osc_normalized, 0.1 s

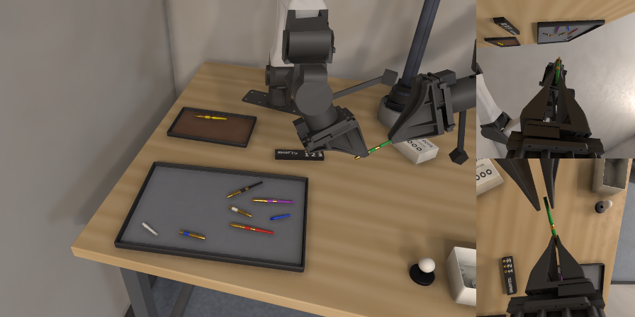R 325 -36 919, 0 52 -85, 84 47 29, 6. L 288 11 941, 50 -82 -29, 86 41 30, 16. Camera 958 12 1398, -69 -33 -64, -43 90 0

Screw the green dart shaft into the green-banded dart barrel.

[0.000, 0.000, 0.000, 0.000, 0.000, 0.000, 0.98, -0.001, 0.001, -0.002, -0.159, 0.223, 0.164, 0.56]
